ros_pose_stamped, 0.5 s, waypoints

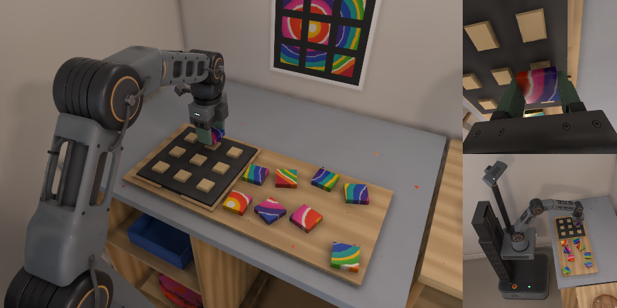R 558 145 71, 0 0 -100, 99 15 0, 49. Base. Camera 24 -393 636, 57 51 -65, 63 -77 -5
pose: {position: {x: 0.5579, y: 0.1452, z: 0.0711}, orientation: {x: 0.651, y: 0.759, z: -0.001, w: 0.000}}
gripper: {position: 0.0494}
base: {forward: 0.0000, left: 0.0000, turn_left: 0.000}

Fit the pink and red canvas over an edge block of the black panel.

pose: {position: {x: 0.5599, y: 0.1468, z: 0.0543}, orientation: {x: 0.651, y: 0.759, z: -0.001, w: 0.000}}
gripper: {position: 0.0416}
